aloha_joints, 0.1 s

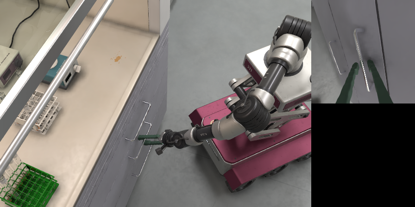R joints -38 94 -43 79 -46 9 45, 692 -49 132, 49 -57 -66, 46 -47 75, 28. Torso joints 65. Camera 953 710 1673, -22 -50 -84, -91 41 -1
[-0.662, 1.646, -0.758, 1.380, -0.807, 0.149, 0.784, 0.29, 0.065]

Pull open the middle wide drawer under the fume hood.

[-0.663, 1.644, -0.757, 1.382, -0.807, 0.149, 0.784, 0.00, 0.065]
